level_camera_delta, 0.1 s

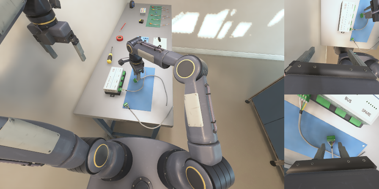R -34 576 519, 0 100 0, -42 0 91, 42. L -290 299 373, 0 100 0, 99 0 -13, 110. Camera 1472, 0 84 54, 100 0 0

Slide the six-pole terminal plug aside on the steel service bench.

R500500500500499500500 L500500500500500500500
